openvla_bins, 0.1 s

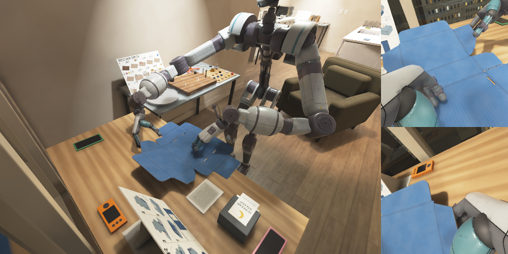R -207 74 984, 77 64 1, -63 75 -21, 76, tips 21 10 153, 29 107 155, 6 106 155. L 60 98 1046, -23 56 79, 69 -48 54, 79, tips 21 -8 153, 30 -108 155, 6 -107 154. Base. Camera 751, 4 -79 -62

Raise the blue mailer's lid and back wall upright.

135 120 125 129 128 125 160 128 128 128 128 128 128 128 128 128 128 128 128 128 128 128 178 128 128 128 128 128 128 128 128 128 128 128 128
